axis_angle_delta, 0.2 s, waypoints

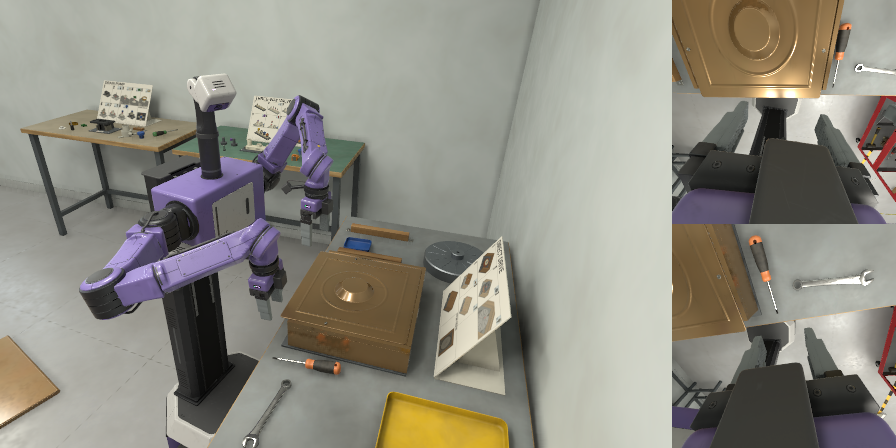R 436 -255 242, 2 12 -99, 16 -98 -12, 55. L 424 -4 324, 0 0 -100, 0 -100 0, 94. Base. Camera 942 -961 941, -38 80 -47, 89 45 3

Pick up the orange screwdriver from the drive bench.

right position: 0.7 2.8 -5.7; rotation: 0.54 -0.15 0.83 1.8
left position: 0.0 0.0 0.0
base: 0.0 0.0 0.0
